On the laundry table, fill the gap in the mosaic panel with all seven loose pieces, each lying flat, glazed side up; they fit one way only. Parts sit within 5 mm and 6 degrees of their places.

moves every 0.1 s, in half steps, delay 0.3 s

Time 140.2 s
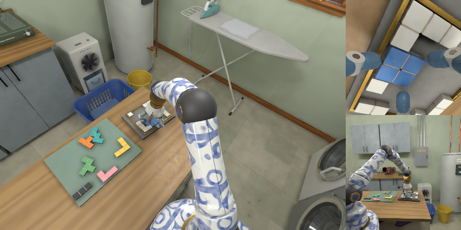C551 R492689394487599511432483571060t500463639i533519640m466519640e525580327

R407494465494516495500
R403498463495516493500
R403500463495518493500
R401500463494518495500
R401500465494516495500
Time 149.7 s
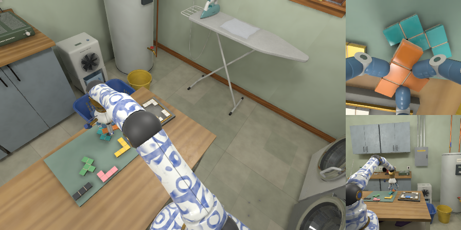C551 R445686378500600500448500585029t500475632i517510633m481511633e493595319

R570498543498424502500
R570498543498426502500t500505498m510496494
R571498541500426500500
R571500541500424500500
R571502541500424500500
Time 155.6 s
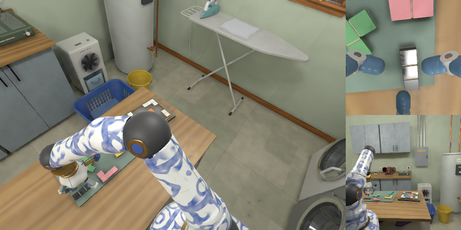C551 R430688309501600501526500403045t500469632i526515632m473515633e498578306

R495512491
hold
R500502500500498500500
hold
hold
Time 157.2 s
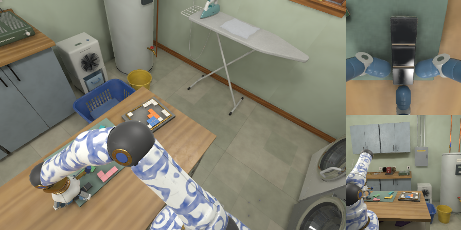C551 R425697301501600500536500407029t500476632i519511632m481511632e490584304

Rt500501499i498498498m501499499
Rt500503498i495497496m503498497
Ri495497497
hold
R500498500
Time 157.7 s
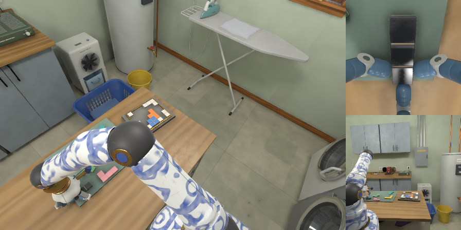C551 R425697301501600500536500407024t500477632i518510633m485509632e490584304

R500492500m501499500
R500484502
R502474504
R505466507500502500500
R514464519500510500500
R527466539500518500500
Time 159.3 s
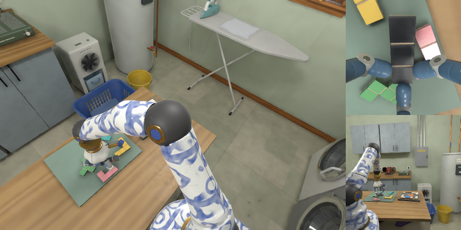C551 R448686335500600500486500401023t500477633i517510633m486508631e509575312

R562500592502540500500
R562500594502540498500
R562500592502540498500
R562500592502540500500
R562498592502540500500
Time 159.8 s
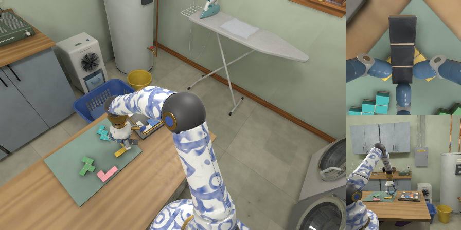C551 R466686364500600500446500416023t500477632i517510633m486508632e518578321

R562500592500540500500
R562502594500542500500
R560504592502540500500
R556506586502536498500
R553508577502534498500
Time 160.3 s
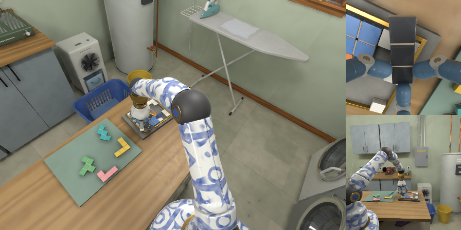C551 R482686387500600500420500440023t500477632i517510633m486508632e523584329

R539510558502526500500
R527510539502518500500
R514506521502510500500
R505504511
Ri495493495m501500500
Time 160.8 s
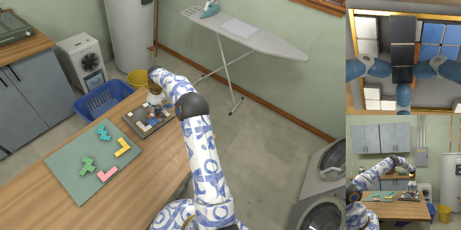C551 R497688410500600500405500470023t500477632i517510633m486508632e526597339

hold
hold
R500500500500500502500
R500504502500500504500
R498508502499500506500
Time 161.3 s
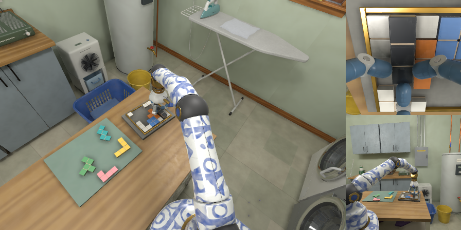C551 R498689413500600500403500474023t500477632i517510633m486508632e526600341

R498508502499500506500
R498508500
R498508500
R500508500
hold
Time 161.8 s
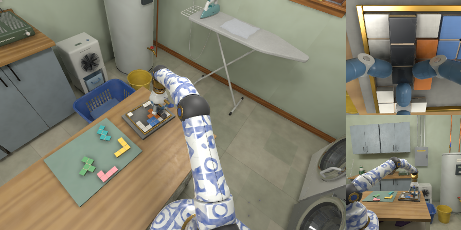C551 R498691413496600500404496474023t500477632i517510633m486508632e528601342

R500500500
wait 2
R500498500t500503499i498496498
R500496500t500499500i499500500m501500500
Ri501501500m499501500
R500496500t500498500i502501500m498501500
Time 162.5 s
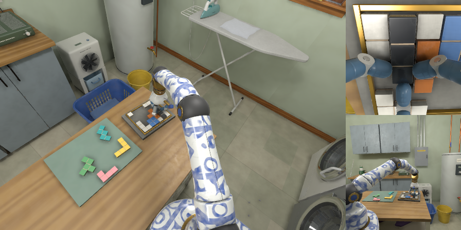C551 R498692413496600500404496474023t500477632i517510633m486508632e528602342

R500492498t500496500i504502500m493503500
R498490496500498502500t500491501i509505500m489506501
R495486489500494502500i509505500m488507501
R490480479500490500500t500495500
R476480458500482498500
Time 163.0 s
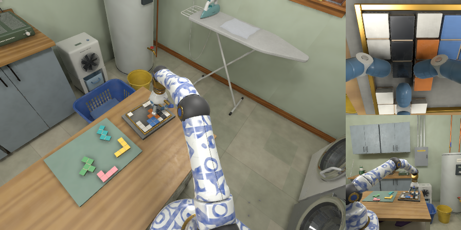C551 R498691413496600500404496474030t500474633i519512633m483510632e528601342

R464482436500474498500m498501500
R453486417498466498500
R449490405498460500500
R445494398500456500500
R445498398500456498500
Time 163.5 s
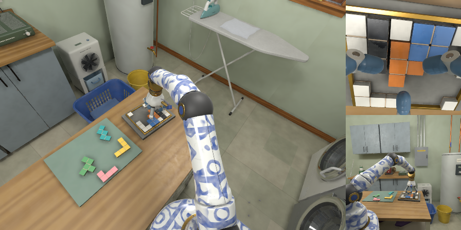C551 R493687404496600500408496460048t500467633i527516633m473516633e527592336

R443500398498456498500
R445500400498456498500
R445498398500456500500
R445498398500456500500
R445500398498458498500
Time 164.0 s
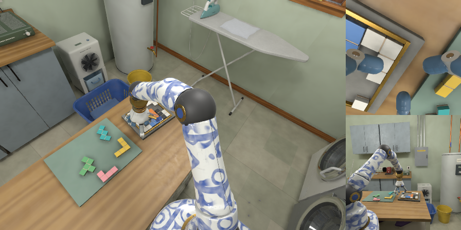C551 R478686376498600499432498427048t500467633i528516633m472516633e523578325

R443500398498458498500
R443504398500456500500
R445508400500456500500
R448516407500460500500
R453520417500464500500
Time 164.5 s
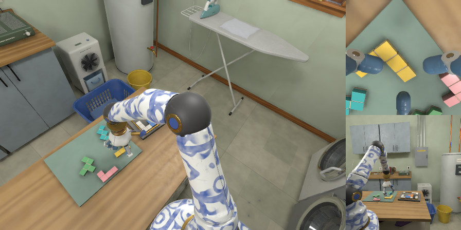C551 R462686347500600499468499405048t500467633i528516633m472516633e517572315

R466522437500472500500
R476520456500482500500
R486516477500490500500
R495512491
hold
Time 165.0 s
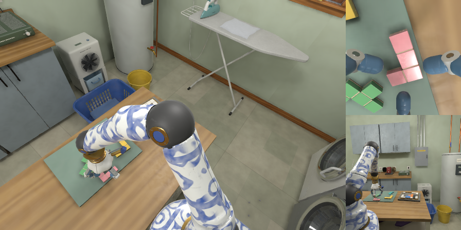C551 R449690323500600500503500400048t500467633i528516633m472516633e508573309

hold
R500500500
hold
Rt500503500i498499500m502498500
R502502500t500505500i496497500m504497500
R502506500
R502512500500498500500i495497500m505498500
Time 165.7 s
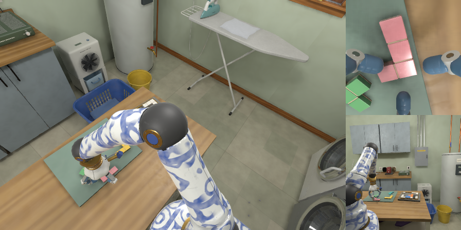C551 R447693320500600500508500400048t500467633i528516633m472516633e506574309

R502514500t500505500i495497500m505498500
R502514500t500506500i495497500m505498500
R500510500i495497500m504497500
R500504500t500503500i495497500m504497500
Rt500497500i495497500m504497500
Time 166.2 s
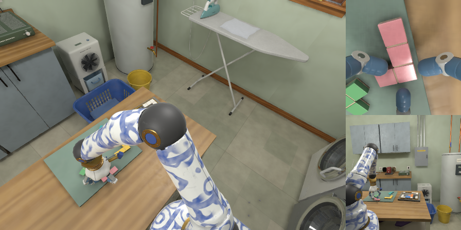C551 R448695320500600500509500400036t500473633i522513633m478513633e505575309

Rt500499499i498499499m501499499
Rt500502498i496498497m504498497
Rt500506497i494497495m506497496
Rt500507496i493495494m507496495
Ri493495495
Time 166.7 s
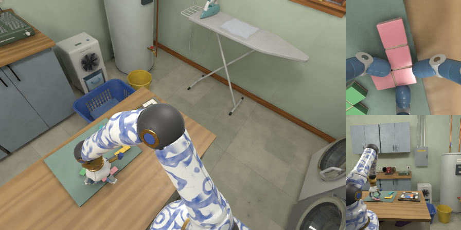C551 R448697320500600500509500400027t500475633i517510634m482510633e504576310

hold
R500492500t500507497
R500484500
R502474502500502500500
R502468504500506500500
R505466514500516500500
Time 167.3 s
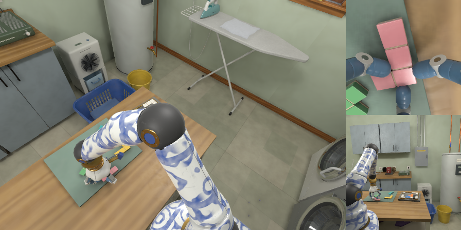C551 R448695320500600500508500400027t500476633i517510633m482510632e505575309

R508468527500528500500
R514476543500544500500
R517486554500558500500
R520494562500566500500t500507496i493494495m506494496
R522498566500570500500
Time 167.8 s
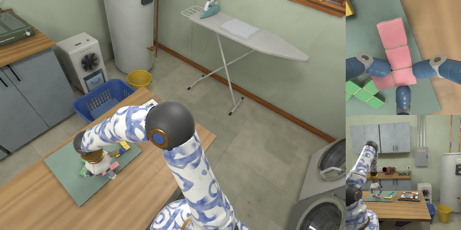C551 R450687326500600500486500401027t500476633i517510633m482510632e509571308

R524500566500572498500
R522500566500570498500
R520500566502570500500
R522500566502570500500
R522500566502570500500
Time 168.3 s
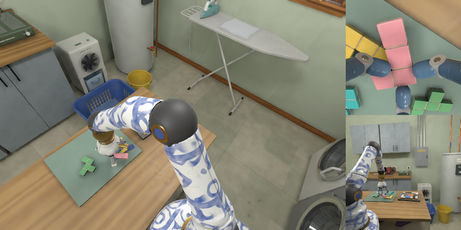C551 R456686344500600499427500431027t500476633i517510633m482510632e510573311

R522500566502572500500i494493495
R522500564500572498500
R522500566500570498500
R522500566502570500500
R522498566502570500500
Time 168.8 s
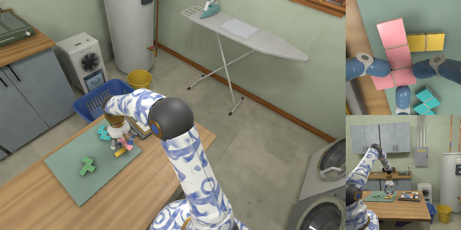C551 R461686361500600500401500487027t500476633i517510633m482510632e509576315

R522498566502570500500
R522500566502570500500
R522500566500572498500
R522500566500572498500
R522502568502570500500
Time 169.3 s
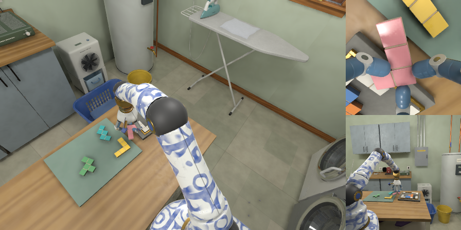C551 R467686380500600500415500553027t500476633i517509633m482510632e507583321

R522504566502570500500
R520506562502566500500i495494496m505494497
R517508556502558500500
R514510541502544500500
R511510529502530500500
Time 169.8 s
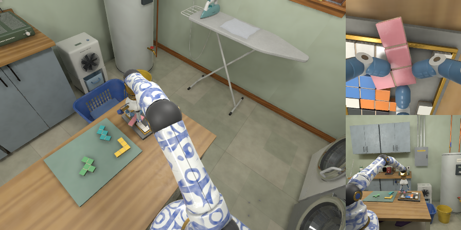C551 R473687399500600499468501595027t500476633i517509633m482510632e506595329

R504506516502518500500
R501504506
hold
R500498500500500500500
R500498500
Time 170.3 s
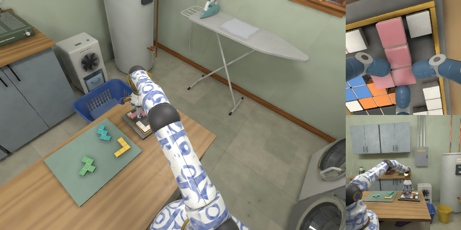C551 R476689407500600500500500600027t500475633i517509633m482510633e506605335

hold
hold
R500502504498498500500
R499506506496498500500
R501510506496498502500
R500510502
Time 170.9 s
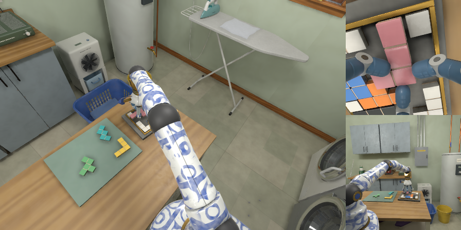C551 R476689407500600500500500600027t500475633i517509633m482510633e506605335

R500510500
R500508500
R500504500
R500502500
hold
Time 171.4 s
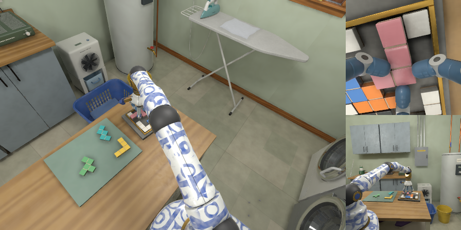C551 R476692408499600498498502600027t500475633i517509633m482509633e507610337

hold
R500496500i496495497m503495497
Rt500503498i498498499m501498499
R500496500t500499500i501500500m499500500
R502494500i501501500m499501500
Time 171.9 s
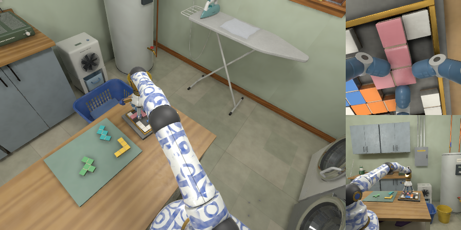C551 R476693409499600498498502600027t500475633i517509633m482510633e507610337

R502492500t500498500i502501500m498501500
R498490498t500496500i505503500m495503500
R493486489t500492501i509506500m491506500
R488482479500498500500t500491503i511507503m489507503
R476480458500496498500t500494502
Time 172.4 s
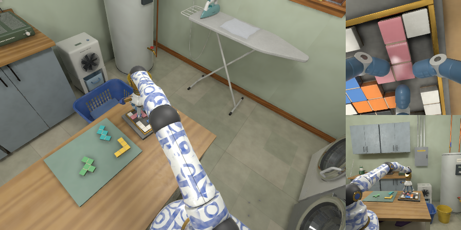C551 R476691409499600498498502600030t500474633i519510633m481510633e507609337

R462482438500496498500t500498501m496503503
R449486419500494500500
R444490408500494500500
R441494404500494500500
R439498402498494500500
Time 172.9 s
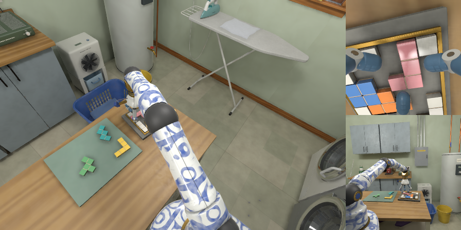C551 R470687400500600498496502600053t500465636i530517636m470517635e504600331

R439500402498494498500t500499501e467470441
R441500404500494498500e469474441
R441498402500492500500e475478443
R441500402500492500500e477482446
R439502402500494500500
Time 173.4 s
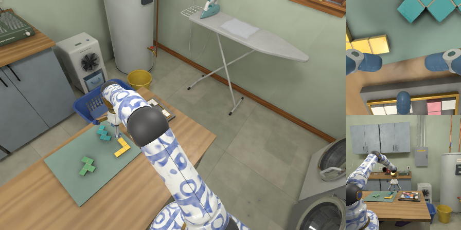C551 R454686373500600499490501599053t500465636i530517636m470518636e496587314

R439508404500494500500
R444512410500494500500
R451516419500494500500
R462518438500496500500
R474518457
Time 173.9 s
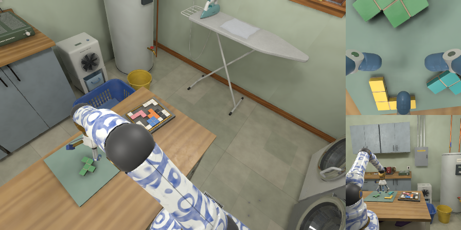C551 R437687346500600500484500599054t500465636i530517636m470518636e489582299

R488516479500498500500
R497510492
R498504498
hold
hold
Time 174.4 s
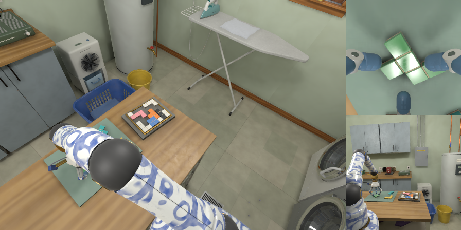C551 R428691330500600500480500598054t500465636i530517636m470518636e484584292

hold
R500506500t500506496i495498497m504497496
R500514502500498500500
R502516502i496498497m504498497
R502516500t500501499i497498499m503498499
R500514500i496497500m504498500
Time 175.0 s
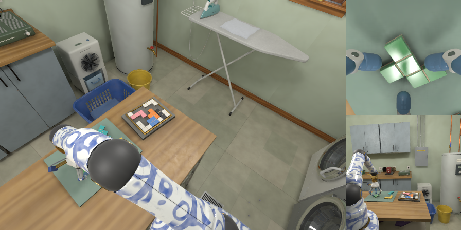C551 R428693330500600500480500598052t500466636i529517635m471517635e483584292

R500510500t500501500i496497500m504498500
R500504500t500502500i496497500m504498500
Rt500503500i495497500m504498500
Rt500506500m504497500
Ri500500499m504497500
